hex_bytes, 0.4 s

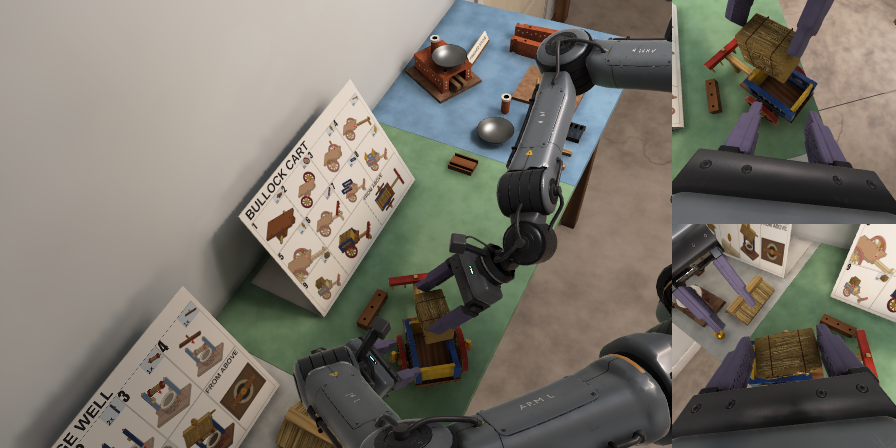R 47 1034 603, -76 64 -13, -17 0 99, 77. L -16 1057 513, 51 72 48, 59 11 -80, 54. Base. Camera 1234, -9 79 61, 99 12 0

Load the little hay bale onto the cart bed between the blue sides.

77D71A8E578280386E3678008008008008008006E0800800800
